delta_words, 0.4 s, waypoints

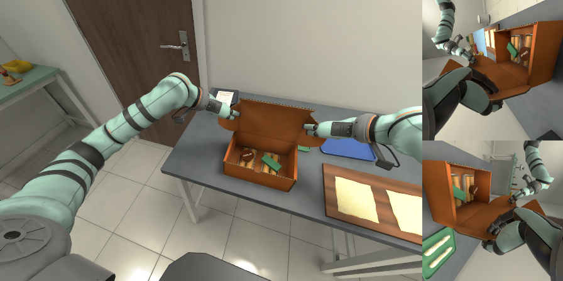R 291 372 350, 12 68 72, -99 2 16, 17, tips 13 26 103, 17 53 104, 4 58 105. L 39 373 438, 36 68 64, -86 -1 50, 16, tips 13 -27 102, 17 -52 103, 4 -59 104. Base. Head 20 42. Camera 1361, -3 75 65, 100 5 0

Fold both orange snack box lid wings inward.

R left 22 down 1 near 8 tipaway 1 cw 14 tipleft 1 open 6t501494502i500506502m500500501 L right 13 down 1 near 20 tipaway 1 ccw 14 tipright 1 close 5t500499501i500501500m500504500 B500500500 E500500
